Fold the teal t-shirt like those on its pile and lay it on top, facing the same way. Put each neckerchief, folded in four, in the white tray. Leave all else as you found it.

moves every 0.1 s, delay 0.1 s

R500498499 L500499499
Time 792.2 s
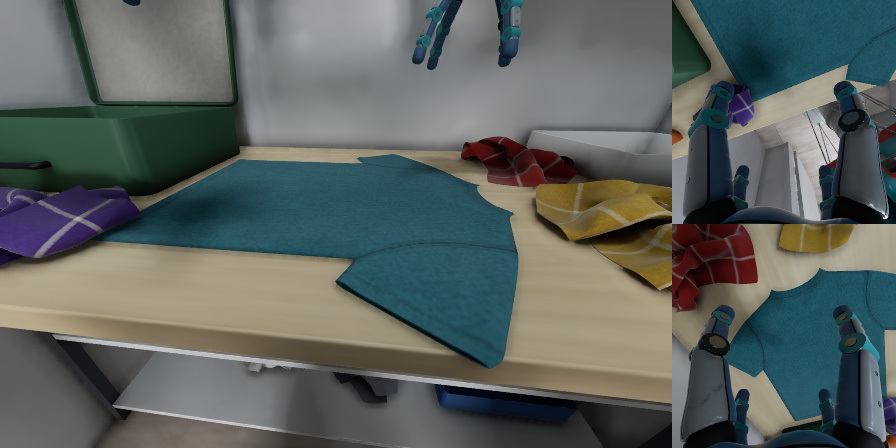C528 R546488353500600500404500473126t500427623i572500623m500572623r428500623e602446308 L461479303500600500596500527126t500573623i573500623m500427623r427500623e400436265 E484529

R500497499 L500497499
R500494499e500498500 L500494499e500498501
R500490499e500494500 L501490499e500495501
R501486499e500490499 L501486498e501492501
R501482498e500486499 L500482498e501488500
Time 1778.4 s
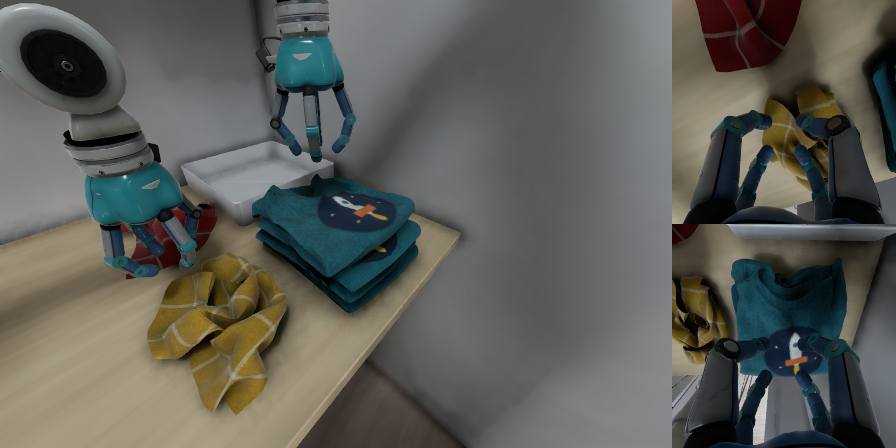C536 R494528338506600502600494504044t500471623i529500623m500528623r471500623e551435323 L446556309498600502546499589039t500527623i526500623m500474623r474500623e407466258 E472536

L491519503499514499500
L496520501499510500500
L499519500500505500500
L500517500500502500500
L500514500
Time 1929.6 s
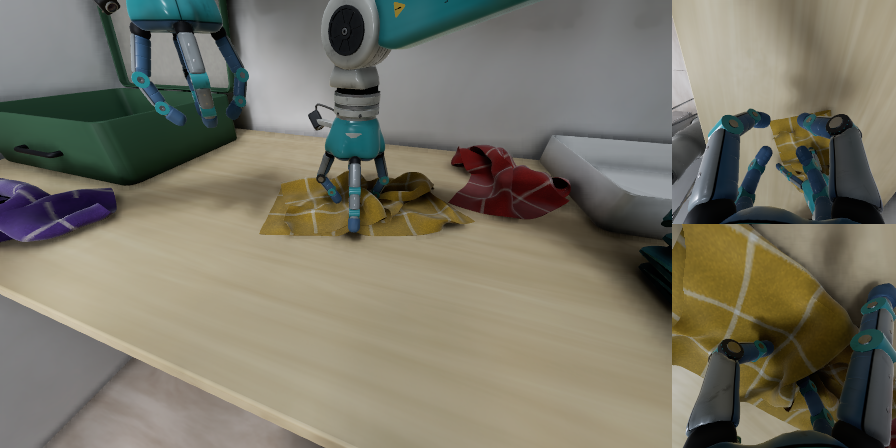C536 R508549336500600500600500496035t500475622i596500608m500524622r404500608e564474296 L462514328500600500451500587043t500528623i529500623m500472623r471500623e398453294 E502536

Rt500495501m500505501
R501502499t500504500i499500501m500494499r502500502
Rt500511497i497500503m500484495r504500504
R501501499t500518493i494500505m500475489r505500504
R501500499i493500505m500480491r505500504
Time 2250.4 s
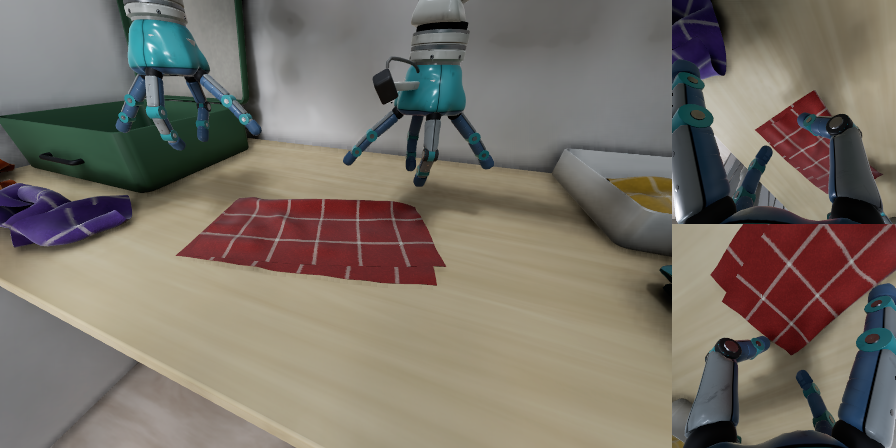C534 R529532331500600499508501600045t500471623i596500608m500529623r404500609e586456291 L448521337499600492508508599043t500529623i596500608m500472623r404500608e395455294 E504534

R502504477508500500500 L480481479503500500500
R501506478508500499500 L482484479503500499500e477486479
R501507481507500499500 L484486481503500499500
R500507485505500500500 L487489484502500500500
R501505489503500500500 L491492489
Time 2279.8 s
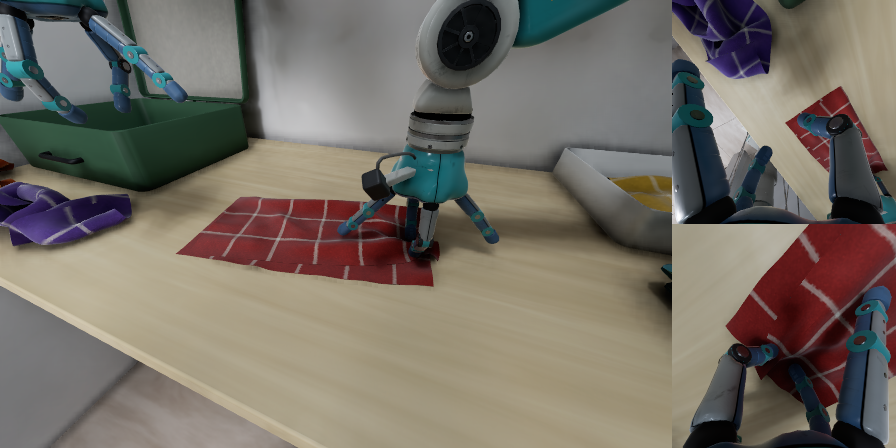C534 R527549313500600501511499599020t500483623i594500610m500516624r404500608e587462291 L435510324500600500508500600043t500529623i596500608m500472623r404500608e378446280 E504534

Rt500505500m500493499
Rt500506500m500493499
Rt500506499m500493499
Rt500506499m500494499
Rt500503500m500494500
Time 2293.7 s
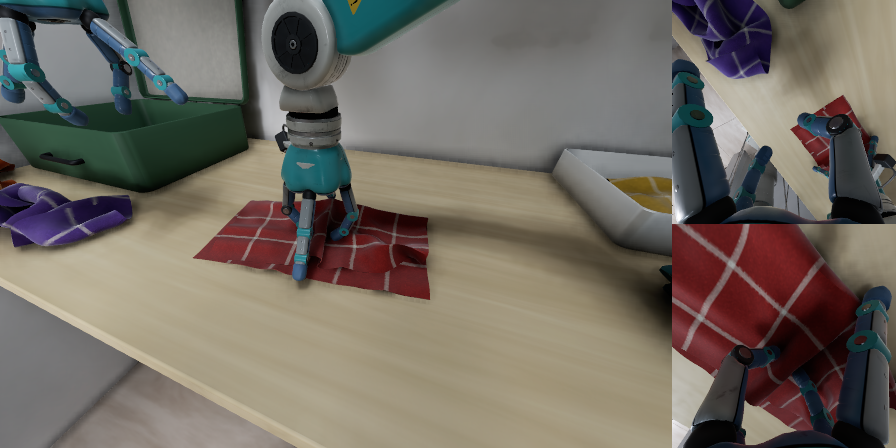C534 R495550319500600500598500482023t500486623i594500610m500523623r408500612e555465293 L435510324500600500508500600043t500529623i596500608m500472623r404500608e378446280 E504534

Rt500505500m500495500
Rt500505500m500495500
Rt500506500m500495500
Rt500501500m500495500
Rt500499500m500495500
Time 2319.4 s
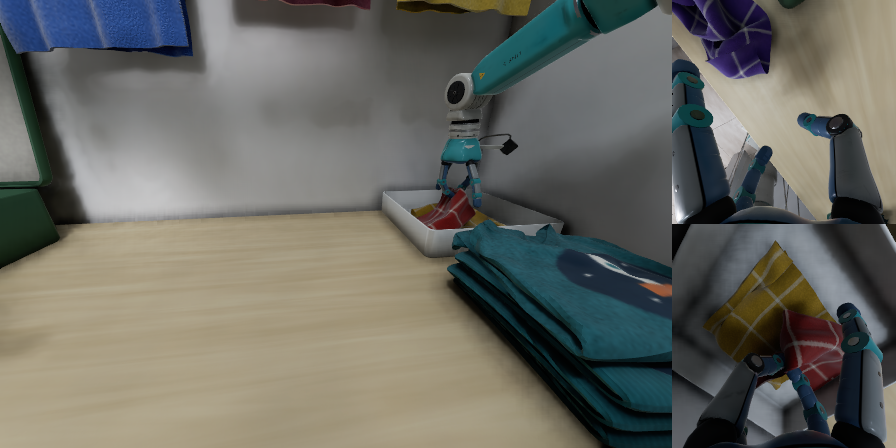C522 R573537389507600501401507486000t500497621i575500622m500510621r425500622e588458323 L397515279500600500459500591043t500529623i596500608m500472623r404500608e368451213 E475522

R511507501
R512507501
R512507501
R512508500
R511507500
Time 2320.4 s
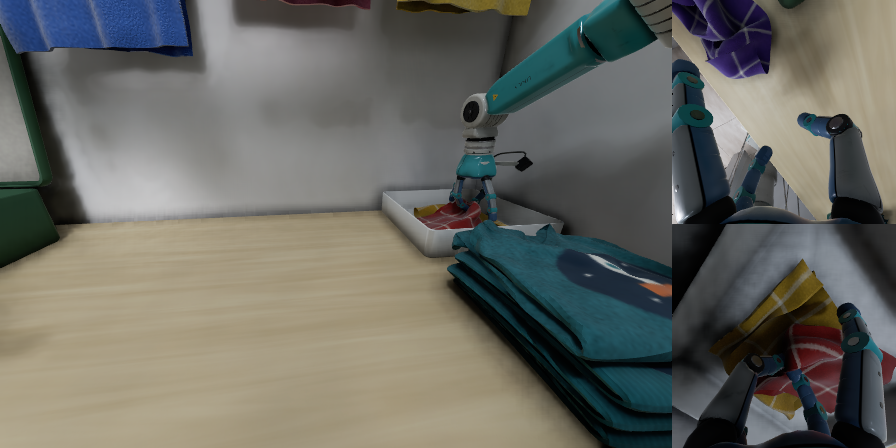C522 R584546390507600500401507486000t500497621i575500622m500510621r425500622e590465323 L397515279500600500459500591043t500529623i596500608m500472623r404500608e368451213 E475522

R501499499
hold
hold
R501499500
R502501500
R503502499
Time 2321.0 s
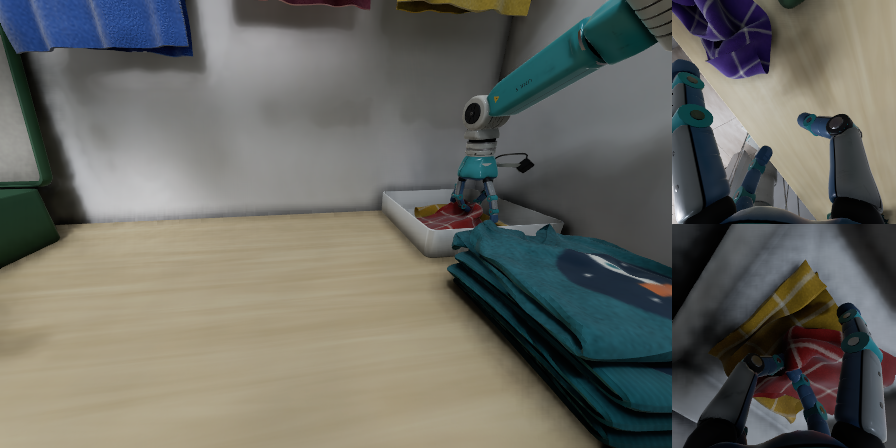C522 R585546391507600501401507486000t500497621i575500622m500510621r425500622e590465323 L397515279500600500459500591043t500529623i596500608m500472623r404500608e368451213 E475522

R504503499
R504502500
R503501500
hold
hold
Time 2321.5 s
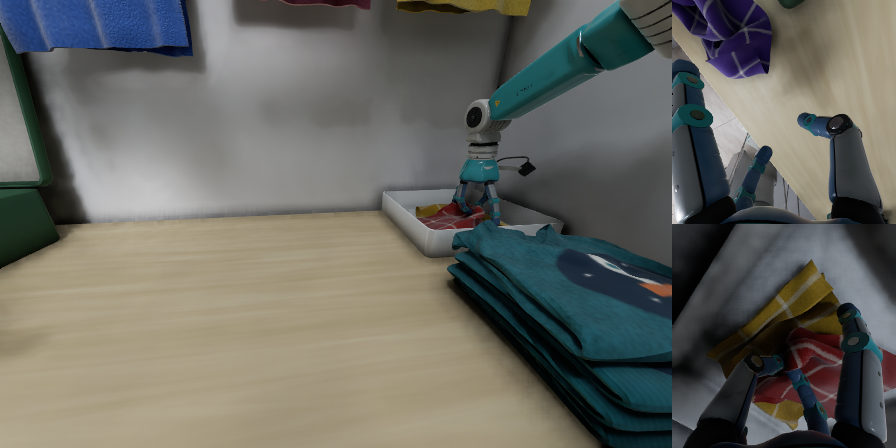C522 R586548391507600500401507486000t500497621i575500622m500510621r425500622e590467323 L397515279500600500459500591043t500529623i596500608m500472623r404500608e368451213 E475522

hold
R502499499t500520484i502500499m500470476r498500499
Rt500508493i510500495m500482489r490500494
R502498500t500493500i516500490m500499499r484500490
Rt500489502i515500490m500505502
R501498499t500482502i511500492m500513502r489500493
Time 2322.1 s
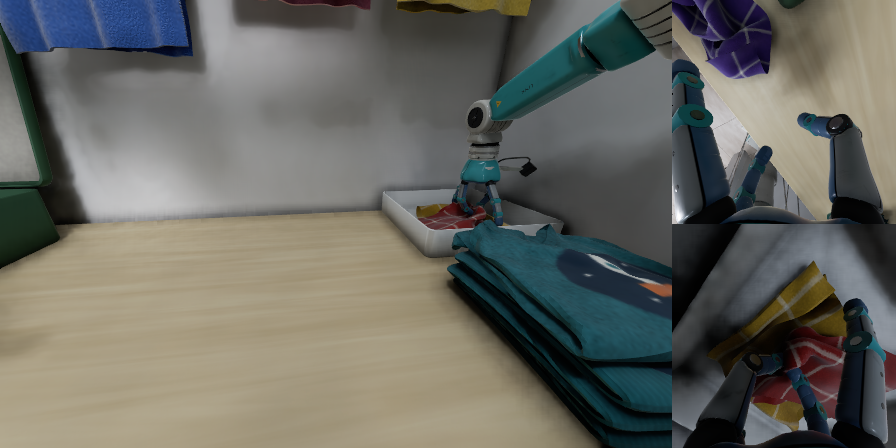C522 R587548391507600501401507486000t500495621i584500618m500509621r417500618e591467323 L397515279500600500459500591043t500529623i596500608m500472623r404500608e368451213 E475522

R502499499t500490502i507500495m500510503
Rt500489500i505500496m500512501r495500496
R501498499t500497500i502500498m500505500
R501498499t500494500m500507500
R502498500i501500499r497500497
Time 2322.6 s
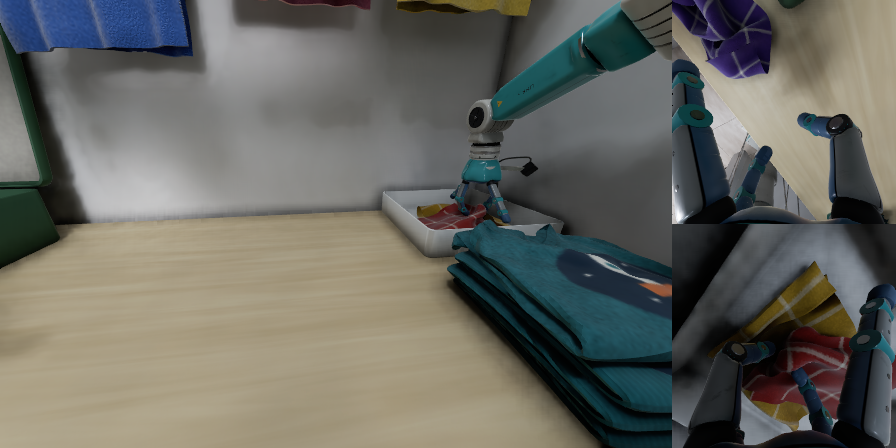C522 R587548391507600501401507486031t500477623i596500609m500522623r406500610e591467323 L397515279500600500459500591043t500529623i596500608m500472623r404500608e368451213 E475522

R502498500i502500498
Ri502500498
R501498499t500499500i503500497r498500498
hold
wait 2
R500493499t500499500m500501500r498500498
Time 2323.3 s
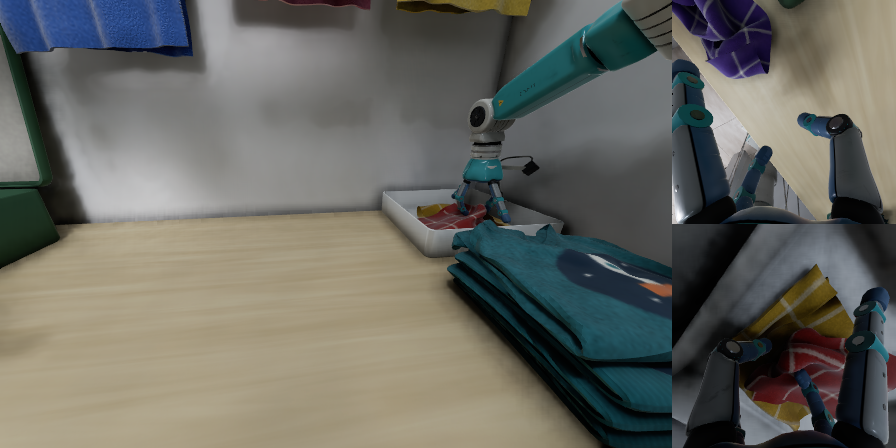C522 R588548391507600501401507486040t500473623i593500611m500527623r407500611e591467323 L397515279500600500459500591043t500529623i596500608m500472623r404500608e368451213 E475522

R500486499
R500480499
R499475499t500499500m500502500r498500498
R497473499500497500500t500499500
R496473498500492501500m500501500r498500498
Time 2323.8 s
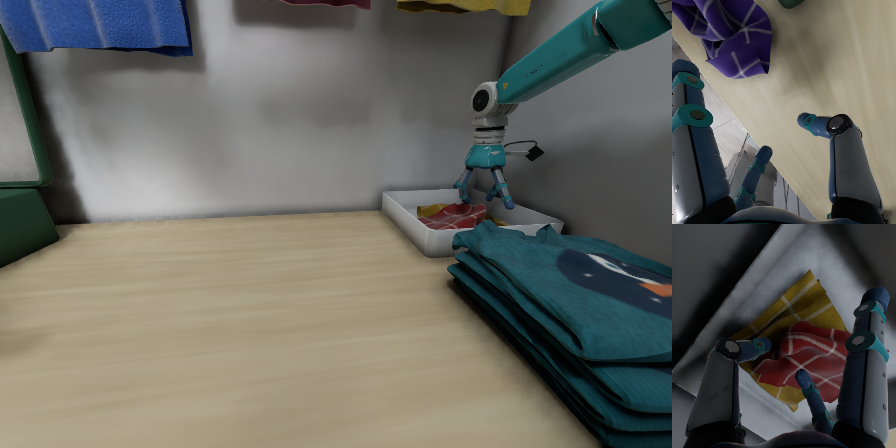C522 R588539391507600501401507486043t500472623i593500611m500528623r408500612e592462322 L397515279500600500459500591043t500529623i596500608m500472623r404500608e368451213 E475522

R494473497499488501500r496500496
R491474497499486501500
R489477497499485501500
R489479496499484502500
R490482496499484502500
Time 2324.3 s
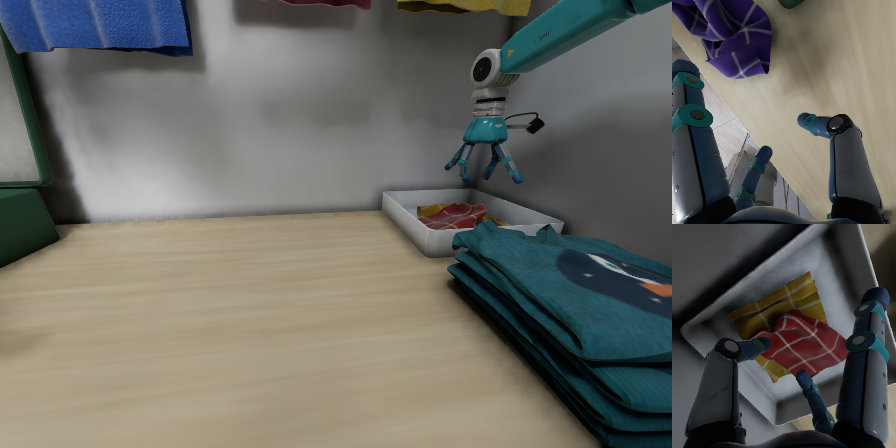C522 R583526390505600501408505462044t500472623i593500611m500529623r408500612e594455320 L397515279500600500459500591043t500529623i596500608m500472623r404500608e368451213 E475522

R491484496499485501500
R492486497499485501500
R492486497500484501500
R492487497500484501500
R493487497500485500500
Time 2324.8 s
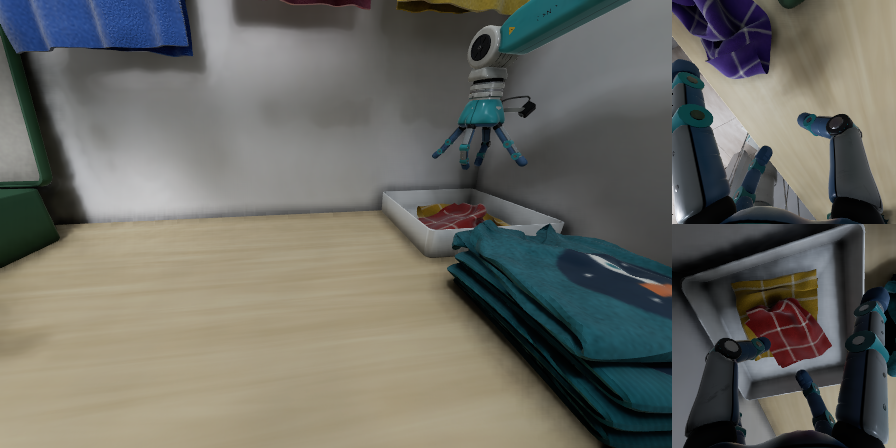C522 R578518388502600501423502436044t500472623i593500611m500529623r408500612e595451319 L397515279500600500459500591043t500529623i596500608m500472623r404500608e368451213 E475522

R493488497499485500500
R493489497499485501500
R493491497500485501500
R493492496500485501500
R494494497500486501500
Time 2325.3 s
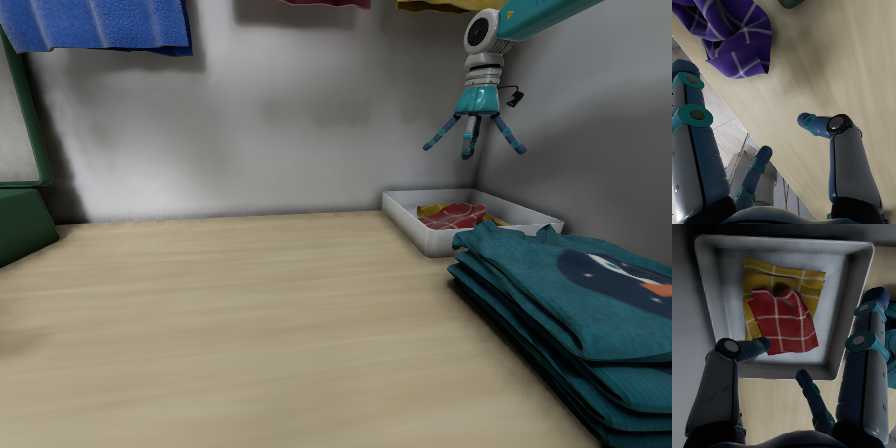C522 R574513387501600500445501417044t500472623i593500611m500529623r408500612e595449318 L397515279500600500459500591043t500529623i596500608m500472623r404500608e368451213 E475522

R495495497500487501500
R496497498500490500500
R498498498500493500500
R499498499
hold
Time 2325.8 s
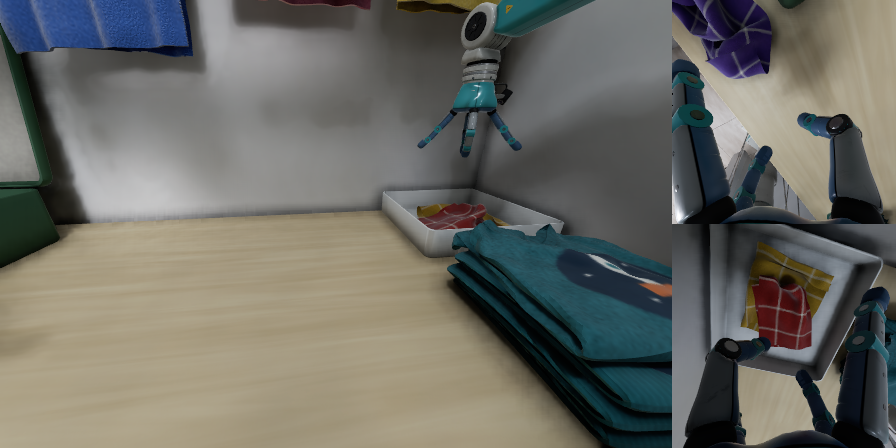C522 R571511386500600500462500407044t500472623i593500611m500529623r408500612e595448318 L397515279500600500459500591043t500529623i596500608m500472623r404500608e368451213 E475522

hold
hold
R502500499500502500500
R503501500500506500500
R505503501500509500500
R506505501500512499500
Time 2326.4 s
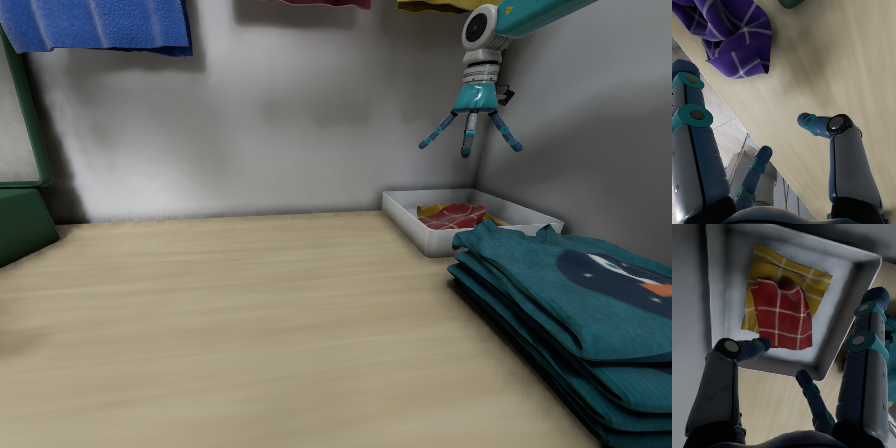C522 R572512387500600500456500410044t500472623i593500611m500529623r408500612e595449318 L397515279500600500459500591043t500529623i596500608m500472623r404500608e368451213 E475522

R507507501500514499500
R508508502501515499500
R508509502501516499500
R509510502500516500500e497503502
R508511503500516500500
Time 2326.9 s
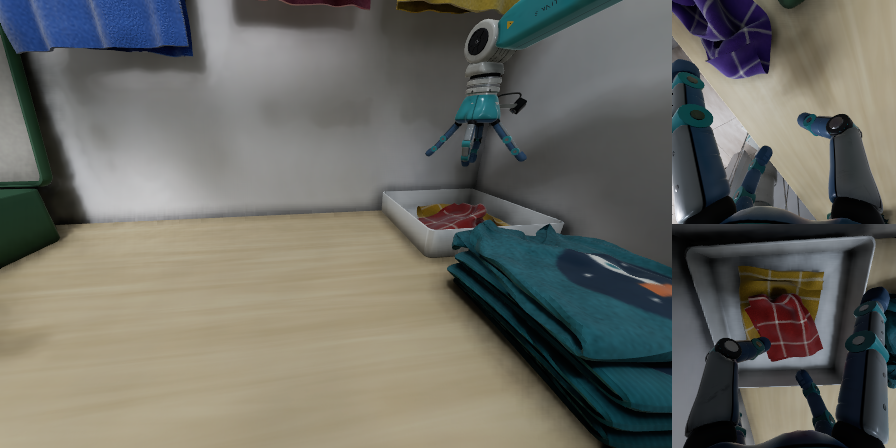C522 R576517388502600500433502425044t500472623i593500611m500529623r408500612e595451319 L397515279500600500459500591043t500529623i596500608m500472623r404500608e368451213 E475522

R508511503501516499500
R509512502501516499500
R509513502500516499500
R509514503501516499500
R510515503501516499500
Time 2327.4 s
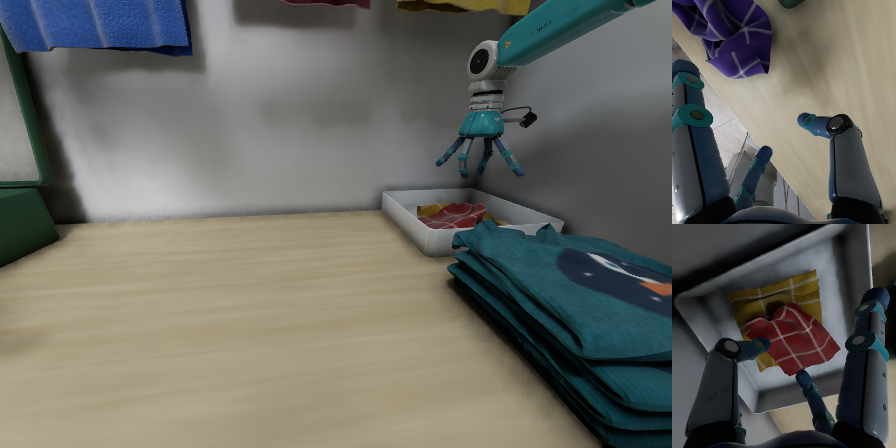C522 R581525390504600500414503449044t500472623i593500611m500529623r408500612e593454320 L397515279500600500459500591043t500529623i596500608m500472623r404500608e368451213 E475522

R511516503501516499500
R511517503501515499500
R509519503501515498500
R507520502501515498500
R505521501501512499500
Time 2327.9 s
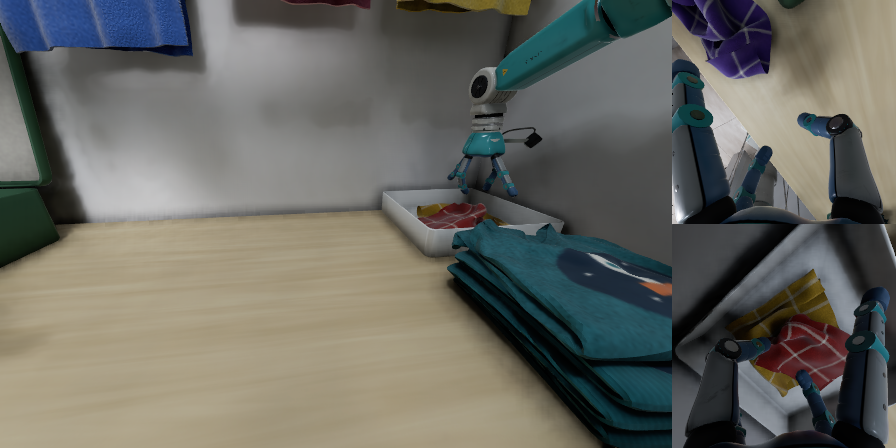C522 R586535392507600500403506477044t500472623i593500611m500529623r408500612e592460322 L397515279500600500459500591043t500529623i596500608m500472623r404500608e368451213 E475522

R503521500501507500500
R502520500501503500500
R501519500
R500515499
R500510499
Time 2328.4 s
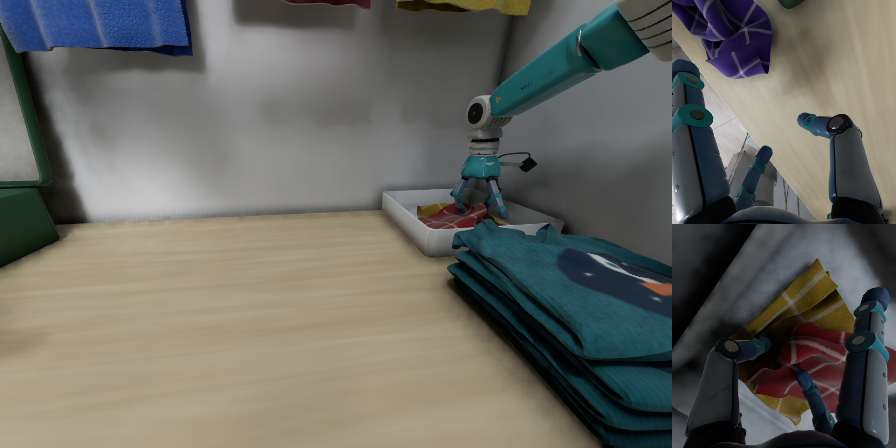C522 R587547392507600501401507486044t500472623i593500611m500529623r408500612e590468324 L397515279500600500459500591043t500529623i596500608m500472623r404500608e368451213 E475522

R501505499
hold
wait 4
Rt500503500i503500497m500496500
Rt500505500m500495500
Rm500495500
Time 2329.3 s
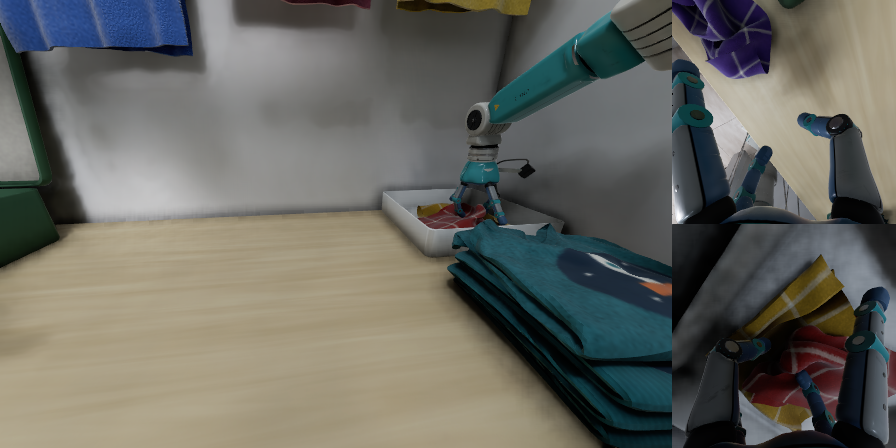C522 R587549392507600501401507486041t500473623i593500611m500527623r408500612e589470324 L397515279500600500459500591043t500529623i596500608m500472623r404500608e368451213 E475522

Rt500505500m500494500
Rt500505500m500494500
Rt500505500i503500497m500494500
Rt500505500m500494500
Rt500505500m500494499
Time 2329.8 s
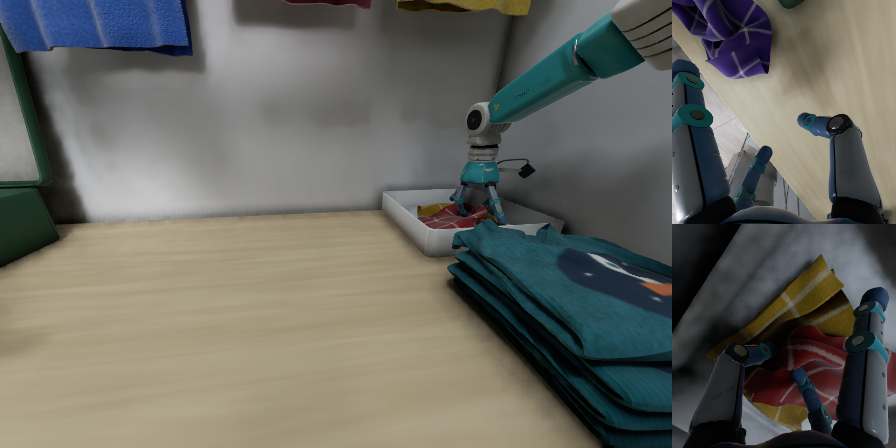C522 R587549392507600501401507486025t500481623i593500611m500519624r408500612e589470324 L397515279500600500459500591043t500529623i596500608m500472623r404500608e368451213 E475522

Rt500505500m500494499
Rt500505500m500494500
Rt500505500m500495500
Rt500505500m500495500
Rt500505500m500494500
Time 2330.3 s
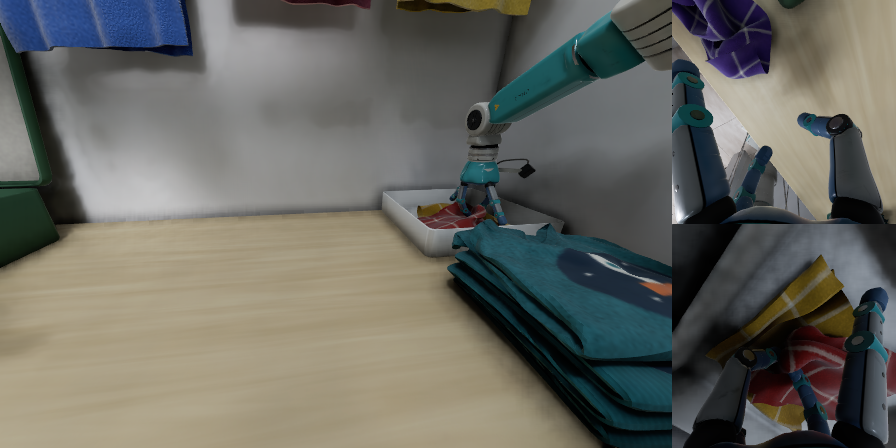C522 R587549392507600501401507486010t500489623i593500611m500512623r408500612e589470324 L397515279500600500459500591043t500529623i596500608m500472623r404500608e368451213 E475522

Rt500505500m500494500
Rt500505500m500494500
Rt500505500m500492501
Rt500506500m500491501
Rt500507499m500491499
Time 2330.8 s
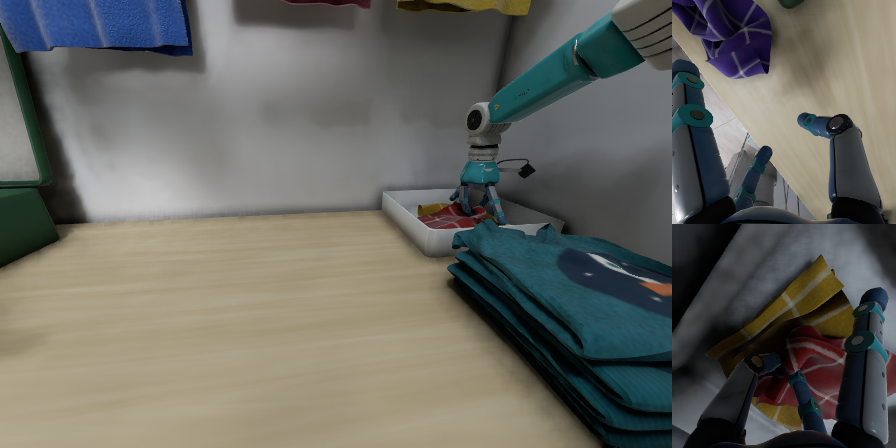C522 R587549392507600501401507486000t500493625i593500611m500507627r408500612e589470324 L397515279500600500459500591043t500529623i596500608m500472623r404500608e368451213 E475522

Rt500508496i503500497m500487495
Rt500521486i501500499m500468481r498500498
Rt500530476i499500501m500455463r501500500
Rt500534472i496500503m500452456r503500502
Ri496500503r503500503
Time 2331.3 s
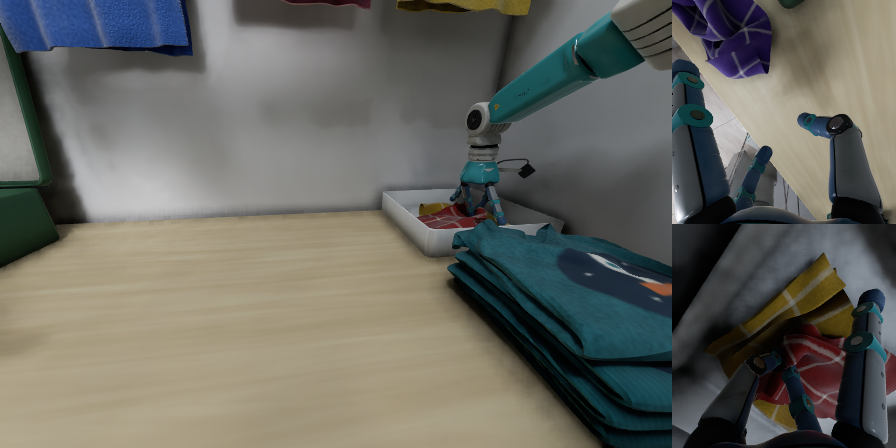C522 R587549392507600501401507486000t500492626i591500613m500504627r411500614e589470324 L397515279500600500459500591043t500529623i596500608m500472623r404500608e368451213 E475522

Ri495500503r502500502
Ri495500503r501500501
Ri495500503
Ri494500503r501500501
Ri494500503
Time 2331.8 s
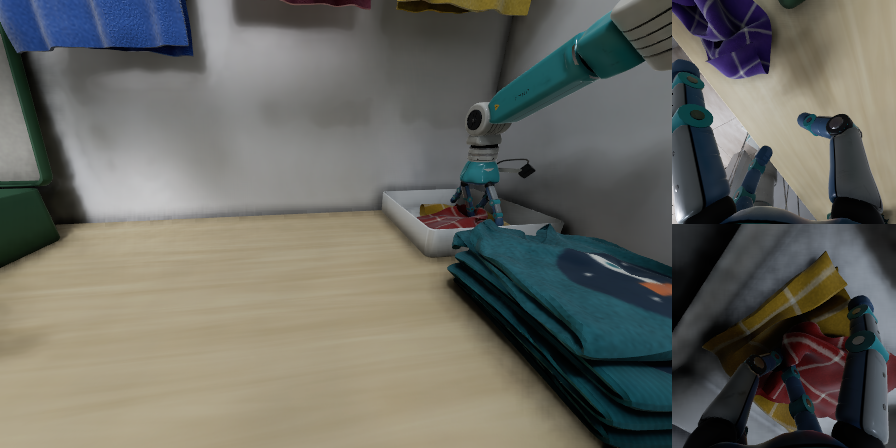C522 R587549392507600501401507486000t500492626i584500618m500503627r414500617e590470324 L397515279500600500459500591043t500529623i596500608m500472623r404500608e368451213 E475522

Ri494500503
Ri495500503
Ri496500502
hold
hold
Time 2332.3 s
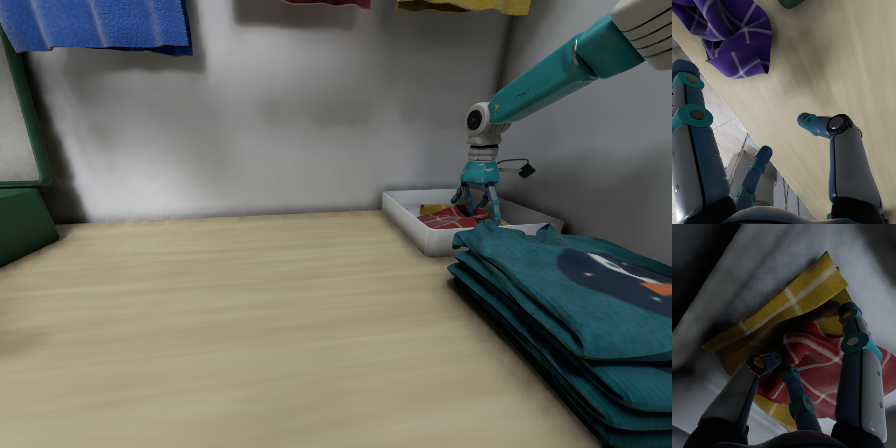C522 R587549392507600501401507486000t500492626i576500622m500503627r416500618e589470324 L397515279500600500459500591043t500529623i596500608m500472623r404500608e368451213 E475522

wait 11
R500496499
R499493498
R498490496
R498488495
R500490496
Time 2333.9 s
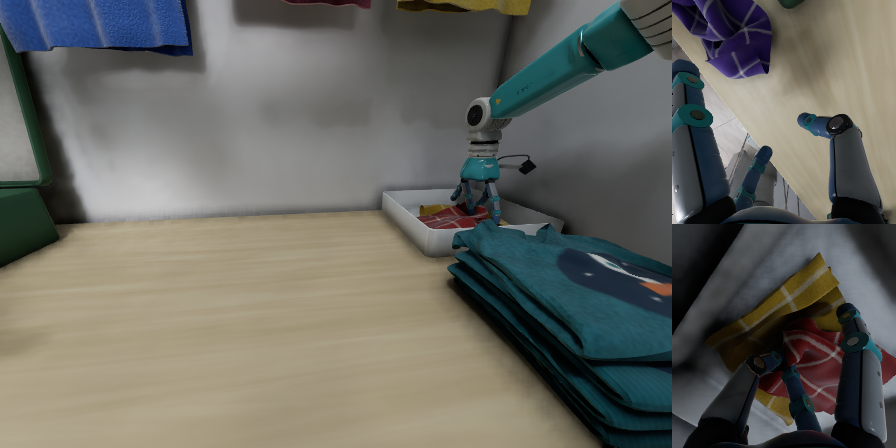C522 R586546391507600501401507486000t500492626i575500622m500504627r416500618e591467323 L397515279500600500459500591043t500529623i596500608m500472623r404500608e368451213 E475522

R499493498
R500496499
hold
hold
R500498499
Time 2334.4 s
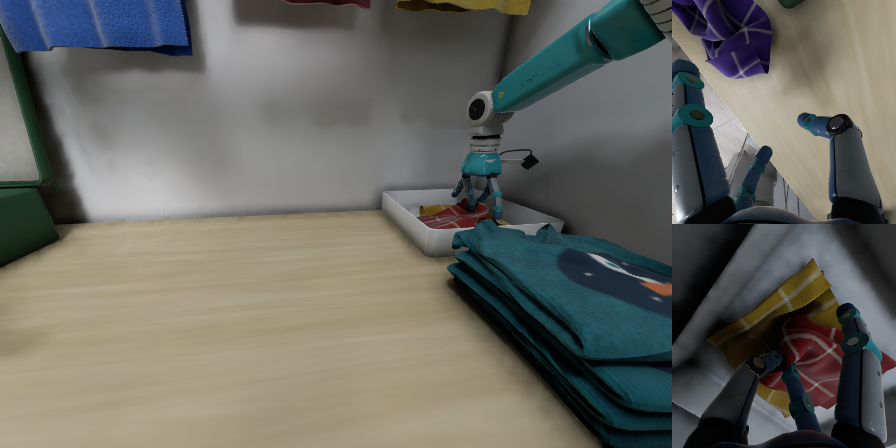C522 R586544391507600501401507486000t500492626i575500622m500503627r416500618e592465323 L397515279500600500459500591043t500529623i596500608m500472623r404500608e368451213 E475522

hold
hold
R500496498
R499494497
R498492495
R498491494
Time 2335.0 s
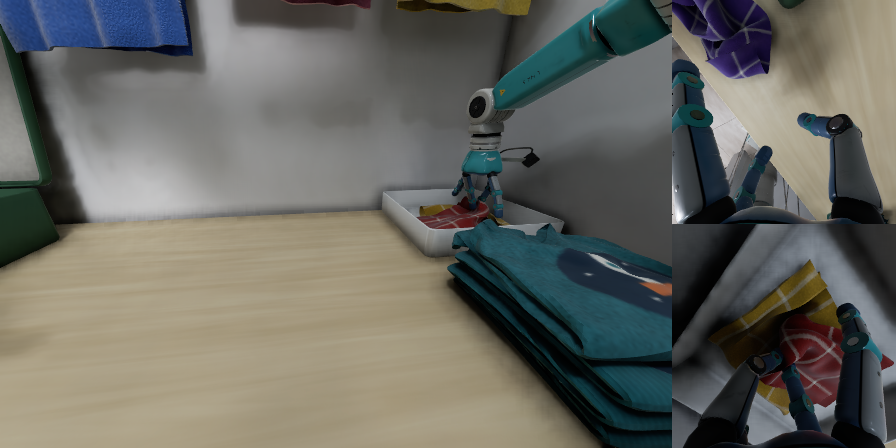C522 R586543390507600501401507486000t500492626i575500622m500503627r416500618e592463322 L397515279500600500459500591043t500529623i596500608m500472623r404500608e368451213 E475522

R498489493
R498488493
R498489493
R498490494
R498491496
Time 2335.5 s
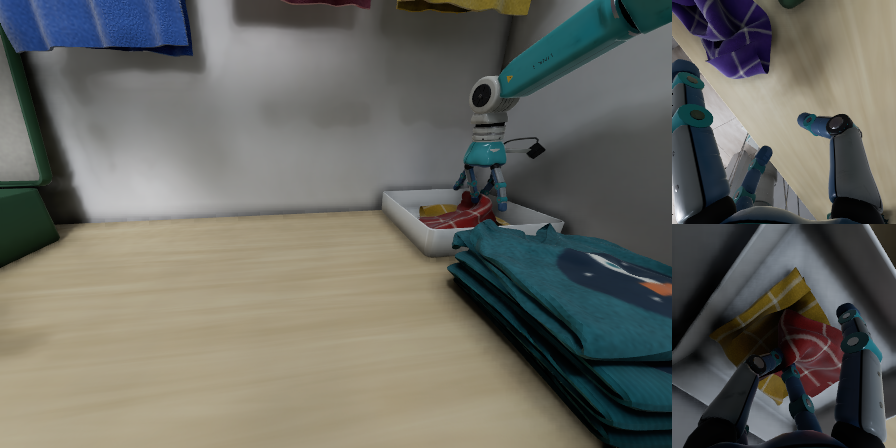C522 R585538387507600501401507486000t500492626i575500622m500503627r416500618e596458320 L397515279500600500459500591043t500529623i596500608m500472623r404500608e368451213 E475522

R499493497
hold
R500498498
hold
hold
R500497498
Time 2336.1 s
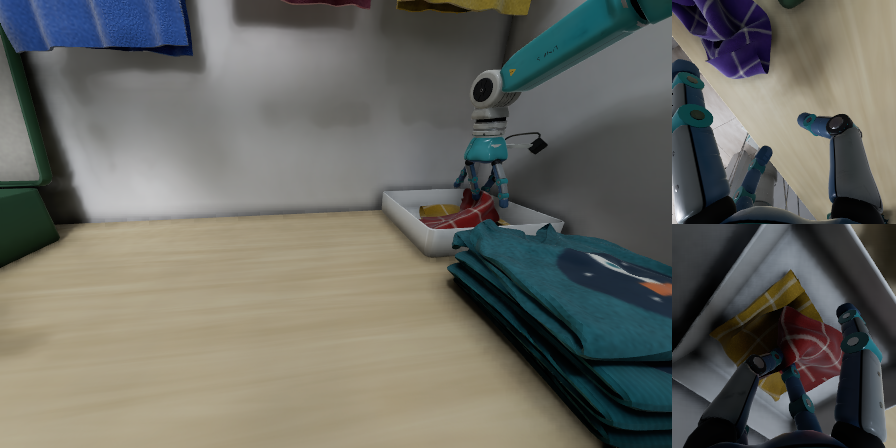C522 R584536385507600501401507486000t500492626i575500622m500503627r416500618e597456319 L397515279500600500459500591043t500529623i596500608m500472623r404500608e368451213 E475522

R498495497
R497493495
R496492493
R496491493
R496491494
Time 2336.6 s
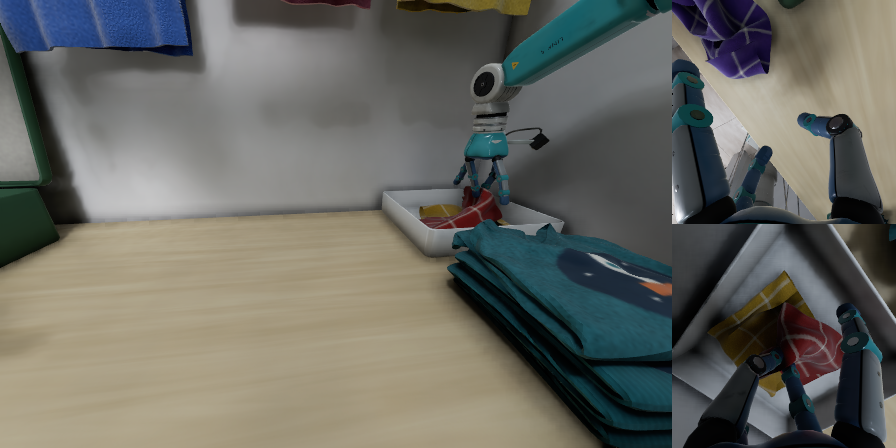C522 R582533383507600501401507486000t500492626i575500622m500503627r416500618e598453318 L397515279500600500459500591043t500529623i596500608m500472623r404500608e368451213 E475522

R497493495
R498494496
R499496497
hold
hold
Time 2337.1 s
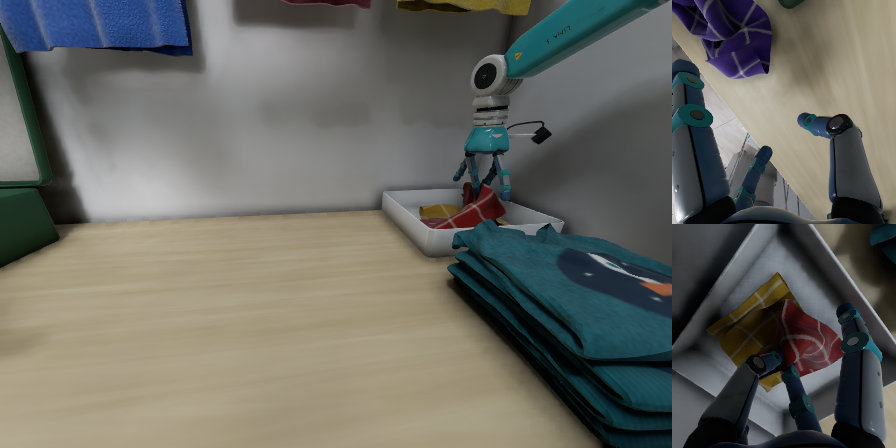C522 R581531382507600501401507486000t500492626i575500622m500503627r416500618e599451317 L397515279500600500459500591043t500529623i596500608m500472623r404500608e368451213 E475522

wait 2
R501501499
R501504499
R501507499
R501509499
R501510499
R502510500
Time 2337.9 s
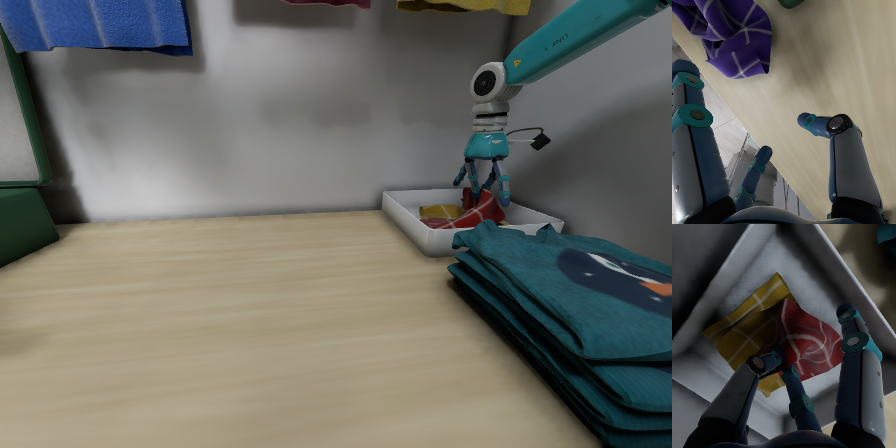C522 R581534381507600501401507486000t500492626i575500622m500503627r416500618e599453317 L397515279500600500459500591043t500529623i596500608m500472623r404500608e368451213 E475522

R503509500
R504508501
R507507504
R506505508
R508505511
